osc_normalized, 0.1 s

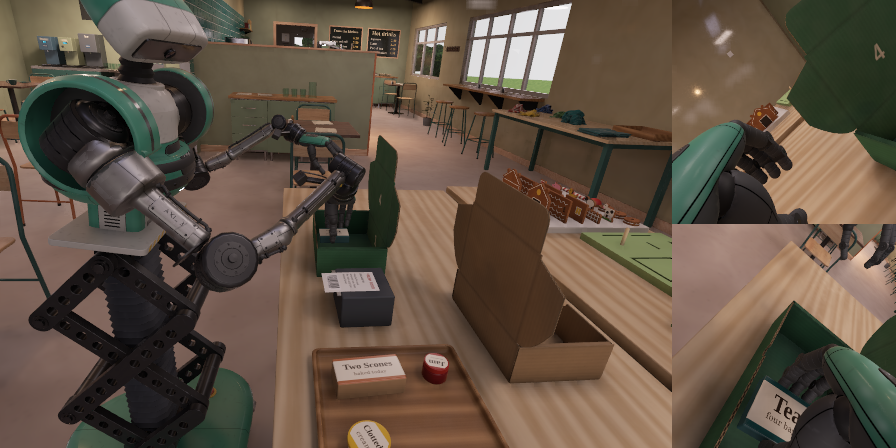R 457 61 897, 0 0 -100, -4 100 0, 51, tips 15 14 124, 21 79 125, 4 80 125, -13 80 121, -28 77 109. L 461 407 975, 44 -14 -89, -84 27 -46, 40, tips 15 -19 124, 21 -74 125, 4 -74 125, -13 -75 121, -28 -77 109. Base. Camera 401 -865 1315, 7 92 -39, 100 -5 5

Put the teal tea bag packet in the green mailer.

[0.006, 0.006, -0.098, 0.008, 0.001, -0.005, 0.25, 0.000, 0.000, 0.000, 0.000, 0.000, 0.000, 0.000, 0.000, 0.000, 0.000, 0.000, 0.000, 0.000, 0.000, 0.000, 0.000, 0.000, 0.000, 0.000, 0.000, 0.000, 0.18, 0.000, 0.000, 0.000, 0.000, 0.000, 0.000, 0.000, 0.000, 0.000, 0.000, 0.000, 0.000, 0.000, 0.000, 0.000, 0.000, 0.000, 0.000]
